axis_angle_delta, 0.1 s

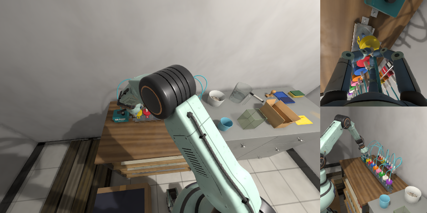R 552 314 928, 45 -7 -89, 88 -17 45, 7, tips 0 -16 147, 8 3 141, -9 3 141. Base. Head -6 50. Camera 43 200 1552, 64 -7 -76, -11 -99 0

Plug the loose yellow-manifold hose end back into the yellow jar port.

position: 0.4 -0.2 -2.0; rotation: -0.31 0.95 -0.09 1.1; gripper: 1.8; thumb: 0.0 -0.2 0.2; index: -2.5 -0.9 -1.6; middle: 2.4 -0.9 -1.6
base: 0.0 0.0 0.0
